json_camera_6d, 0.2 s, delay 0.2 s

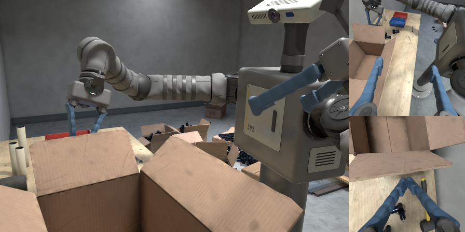R -230 83 736, -11 97 -22, -80 -22 -56, 0. L 198 -22 550, -45 42 79, 85 -5 52, 124. Camera 501, 2 -97 -26
{"right": {"position": [-0.230, 0.083, 0.736], "rotation": [0.596, -0.116, -0.795, -0.796, -0.218, -0.565], "gripper": 0.000}, "left": {"position": [0.198, -0.022, 0.550], "rotation": [-0.254, -0.908, 0.334, 0.854, -0.049, 0.518], "gripper": 0.124}}

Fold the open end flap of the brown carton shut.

{"right": {"position": [-0.220, 0.082, 0.718], "rotation": [0.593, -0.121, -0.796, -0.799, -0.212, -0.563], "gripper": 0.000}, "left": {"position": [0.198, -0.022, 0.550], "rotation": [-0.254, -0.908, 0.334, 0.854, -0.048, 0.519], "gripper": 0.124}}
